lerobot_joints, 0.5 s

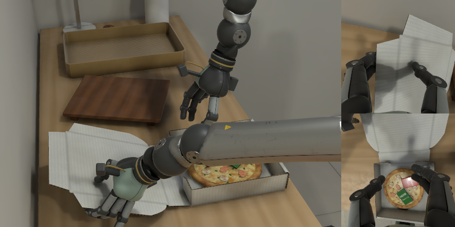R joints 107 19 -112 111 -62 -14 -91, 550 -17 159, 39 13 -91, 4 -99 -12, 59, tips 0 -39 145, 23 38 146, 0 38 146, -23 102 129. L joints 74 27 -92 64 -27 -8 -153, 807 95 81, 62 -40 -67, -16 -91 39, 60, tips 0 40 145, 23 -38 146, 0 -38 146, -23 -103 129. Torso joints 790. Base. Camera 817 842 791, -19 -81 -56, -97 23 -1
{"right_j1.pos": 106.8, "right_j2.pos": 19.0, "right_j3.pos": -111.7, "right_j4.pos": 110.8, "right_j5.pos": -61.9, "right_j6.pos": -13.7, "right_j7.pos": -91.0, "right_grip.pos": 47, "right_thumb_x.pos": 0.0, "right_thumb_y.pos": -39.2, "right_thumb_z.pos": 145.1, "right_index_x.pos": 23.0, "right_index_y.pos": 37.7, "right_index_z.pos": 146.3, "right_middle_x.pos": 0.0, "right_middle_y.pos": 37.8, "right_middle_z.pos": 146.3, "right_ring_x.pos": -23.0, "right_ring_y.pos": 102.5, "right_ring_z.pos": 129.0, "left_j1.pos": 74.2, "left_j2.pos": 27.5, "left_j3.pos": -91.8, "left_j4.pos": 63.5, "left_j5.pos": -27.0, "left_j6.pos": -7.7, "left_j7.pos": -152.7, "left_grip.pos": 47, "left_thumb_x.pos": 0.0, "left_thumb_y.pos": 39.5, "left_thumb_z.pos": 145.0, "left_index_x.pos": 23.0, "left_index_y.pos": -38.2, "left_index_z.pos": 146.4, "left_middle_x.pos": 0.0, "left_middle_y.pos": -37.9, "left_middle_z.pos": 146.1, "left_ring_x.pos": -23.0, "left_ring_y.pos": -102.9, "left_ring_z.pos": 128.7, "t1.pos": 789.9, "forward.pos": 0.0, "left.pos": 0.0, "turn_left.pos": 0.0}

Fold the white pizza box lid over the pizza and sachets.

{"right_j1.pos": 103.4, "right_j2.pos": 30.6, "right_j3.pos": -117.5, "right_j4.pos": 98.3, "right_j5.pos": -44.2, "right_j6.pos": -16.4, "right_j7.pos": -115.7, "right_grip.pos": 48, "right_thumb_x.pos": 0.0, "right_thumb_y.pos": -39.8, "right_thumb_z.pos": 145.1, "right_index_x.pos": 23.0, "right_index_y.pos": 38.3, "right_index_z.pos": 146.3, "right_middle_x.pos": 0.0, "right_middle_y.pos": 38.3, "right_middle_z.pos": 146.3, "right_ring_x.pos": -23.0, "right_ring_y.pos": 101.9, "right_ring_z.pos": 129.4, "left_j1.pos": 74.2, "left_j2.pos": 27.5, "left_j3.pos": -91.9, "left_j4.pos": 63.8, "left_j5.pos": -27.0, "left_j6.pos": -7.9, "left_j7.pos": -152.7, "left_grip.pos": 47, "left_thumb_x.pos": 0.0, "left_thumb_y.pos": 39.4, "left_thumb_z.pos": 145.0, "left_index_x.pos": 23.0, "left_index_y.pos": -37.2, "left_index_z.pos": 147.4, "left_middle_x.pos": 0.0, "left_middle_y.pos": -38.1, "left_middle_z.pos": 146.0, "left_ring_x.pos": -23.0, "left_ring_y.pos": -102.8, "left_ring_z.pos": 128.8, "t1.pos": 789.8, "forward.pos": -0.1, "left.pos": 0.1, "turn_left.pos": 0.0}
